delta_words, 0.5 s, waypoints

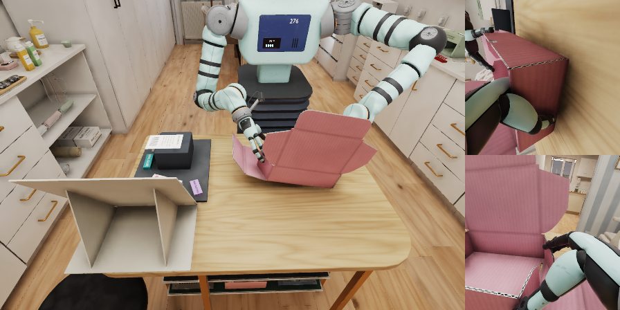R 105 472 601, 61 77 -19, -13 -14 -98, 81, tips 13 -19 100, 18 90 104, 2 96 103. L 315 544 571, 3 75 -66, 100 -3 1, 6, tips 14 -32 103, 17 -51 104, 3 -50 105. Base. Camera 565, 0 64 77, 100 0 0

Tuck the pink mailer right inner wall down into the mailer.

R left 77 up 36 near 10 tipnear 3 ccw 25 tipleft 18 close 2t500509503i499491501m502493502 L down 1 tipaway 0 close 6t500493497i500506498m500502499 B500500500
